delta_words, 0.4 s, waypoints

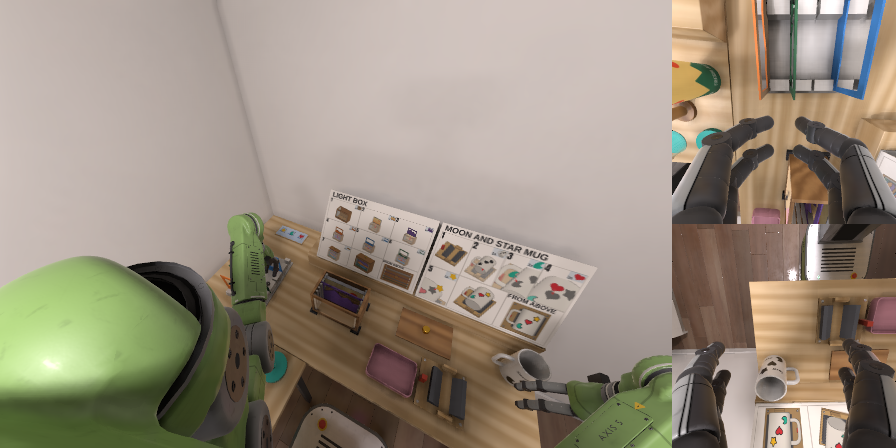R 491 641 51, 0 100 0, -90 0 43, 126, tips 18 -74 147, 18 74 147, -18 74 147, -18 -74 147. L -248 701 430, 1 100 -1, 39 0 92, 22, tips 18 19 147, 18 -19 146, -18 -19 146, -18 19 146. Base. Head 26 45. Camera 1685, 0 71 70, 100 0 0

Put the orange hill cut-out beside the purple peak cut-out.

R right 0 L left 110 down 12 away 10 ccw 1 open 1t500500500i500499500m500499500r500500500 B500500500
